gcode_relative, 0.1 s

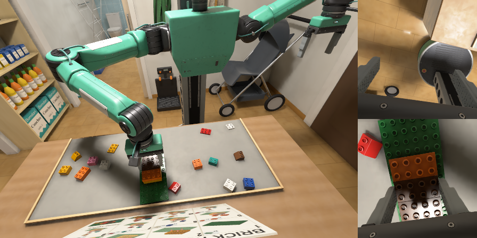R 599 -324 80, 1 1 -100, -1 -100 -1, 62. L 397 370 320, 0 0 -100, 0 -100 0, 110. Base. Camera 954 -251 567, -76 9 -65, 17 98 -7

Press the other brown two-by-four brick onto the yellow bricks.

T1 G91 G1 X-1.6 Y-0.1 Z1.9 A0.1 B-1.4 C0.0 S49.7
